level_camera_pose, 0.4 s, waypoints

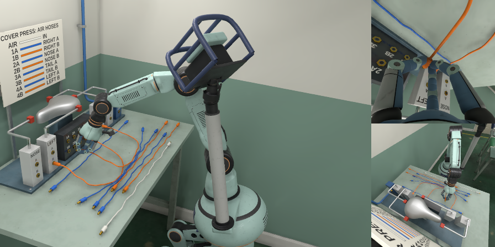R -366 815 1296, -35 93 3, -8 0 -100, 5, tips 0 -23 145, 1 0 145, -7 2 149. Base. Camera 919, 4 44 90, 100 -10 0
R409704574465593503492500400005t500500500i500500500m500500500 B500500500

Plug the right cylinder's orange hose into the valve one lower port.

R401713583466593511469500405031t500525487i471484472m539480463
